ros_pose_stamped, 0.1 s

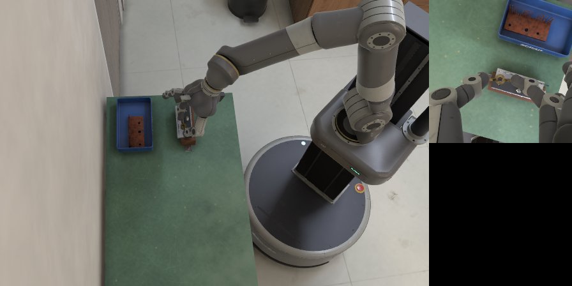R 429 -391 954, 36 -19 -92, -47 -88 0, 36, tips 0 -31 176, 30 105 171, 0 28 178, -30 108 170. Base. Camera 962 74 2207, -39 -25 -89, -67 74 8
pose: {position: {x: 0.4287, y: -0.3905, z: 0.9538}, orientation: {x: 0.949, y: -0.238, z: 0.200, w: 0.049}}
gripper: {position: 0.0355}
thumb: {thumb_x: 0.0000, thumb_y: -0.0311, thumb_z: 0.1756}
index: {index_x: 0.0303, index_y: 0.1055, index_z: 0.1706}
middle: {middle_x: 0.0000, middle_y: 0.0277, middle_z: 0.1777}
ring: {ring_x: -0.0303, ring_y: 0.1077, ring_z: 0.1704}
base: {forward: 0.0000, left: 0.0000, turn_left: 0.000}

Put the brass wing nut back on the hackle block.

pose: {position: {x: 0.3907, y: -0.4103, z: 0.9487}, orientation: {x: 0.955, y: -0.213, z: 0.201, w: 0.044}}
gripper: {position: 0.0208}
thumb: {thumb_x: 0.0000, thumb_y: -0.0273, thumb_z: 0.1748}
index: {index_x: 0.0303, index_y: 0.1051, index_z: 0.1708}
middle: {middle_x: 0.0000, middle_y: 0.0215, middle_z: 0.1762}
ring: {ring_x: -0.0303, ring_y: 0.1144, ring_z: 0.1656}
base: {forward: -0.0001, left: 0.0000, turn_left: 0.000}
